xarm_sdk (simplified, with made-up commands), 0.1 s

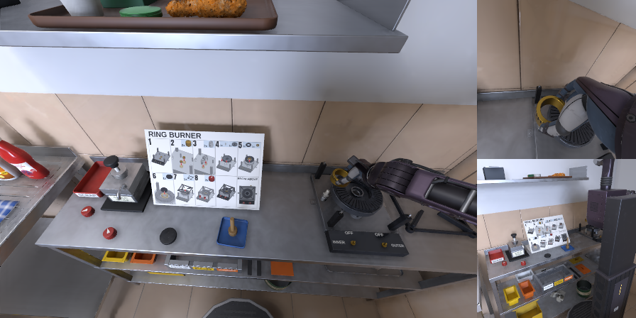R 505 -309 205, 24 33 -91, 80 -60 0, 35, tips 14 7 105, 13 71 105, 5 38 52, -9 36 47, -18 35 43. Base. Camera 130 1 678, 67 4 -74, 5 -100 0
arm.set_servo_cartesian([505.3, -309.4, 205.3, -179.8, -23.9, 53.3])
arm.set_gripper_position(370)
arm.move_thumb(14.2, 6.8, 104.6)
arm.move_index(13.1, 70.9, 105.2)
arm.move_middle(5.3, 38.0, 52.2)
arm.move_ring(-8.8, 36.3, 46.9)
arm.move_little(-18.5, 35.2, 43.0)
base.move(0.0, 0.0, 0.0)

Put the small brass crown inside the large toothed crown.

arm.set_servo_cartesian([514.9, -360.4, 172.7, -179.8, -23.9, 49.3])
arm.set_gripper_position(211)
arm.move_thumb(15.7, 27.3, 102.4)
arm.move_index(14.7, 50.5, 102.2)
arm.move_middle(5.3, 38.0, 52.1)
arm.move_ring(-8.9, 36.5, 46.5)
arm.move_little(-18.1, 35.2, 43.1)
base.move(0.0, 0.2, 0.0)
